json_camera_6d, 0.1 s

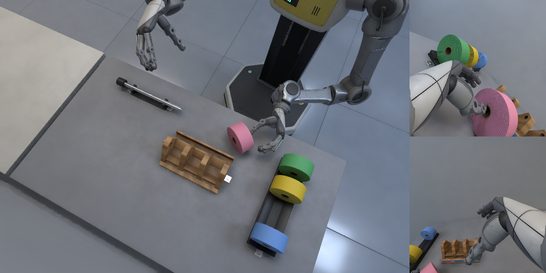R -106 -234 754, 44 81 40, -67 59 -45, 104, tips 9 -10 133, 25 112 135, 7 113 135, -11 113 131. L 190 12 957, -87 49 -1, -46 -82 34, 51, tips 13 -17 134, 25 -85 136, 7 -85 135, -11 -86 131. Base. Camera 1734, 1 -38 -92
{"right": {"position": [-0.106, -0.234, 0.754], "rotation": [0.598, 0.070, -0.799, -0.671, 0.588, -0.451], "gripper": 0.104, "thumb": [0.009, -0.010, 0.133], "index": [0.025, 0.112, 0.135], "middle": [0.007, 0.113, 0.135], "ring": [-0.011, 0.113, 0.131]}, "left": {"position": [0.190, 0.012, 0.957], "rotation": [-0.159, -0.304, -0.939, -0.462, -0.818, 0.343], "gripper": 0.051, "thumb": [0.013, -0.017, 0.134], "index": [0.025, -0.085, 0.136], "middle": [0.007, -0.085, 0.135], "ring": [-0.011, -0.086, 0.131]}, "base": [0.000, 0.000, 0.000]}

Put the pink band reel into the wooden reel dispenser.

{"right": {"position": [-0.106, -0.233, 0.754], "rotation": [0.598, 0.071, -0.798, -0.671, 0.588, -0.451], "gripper": 0.104, "thumb": [0.009, -0.010, 0.133], "index": [0.025, 0.112, 0.135], "middle": [0.007, 0.113, 0.135], "ring": [-0.011, 0.113, 0.131]}, "left": {"position": [0.195, 0.000, 0.934], "rotation": [-0.243, -0.334, -0.911, -0.420, -0.810, 0.410], "gripper": 0.061, "thumb": [0.012, -0.012, 0.134], "index": [0.025, -0.090, 0.136], "middle": [0.007, -0.090, 0.135], "ring": [-0.011, -0.090, 0.131]}, "base": [0.000, 0.000, 0.000]}
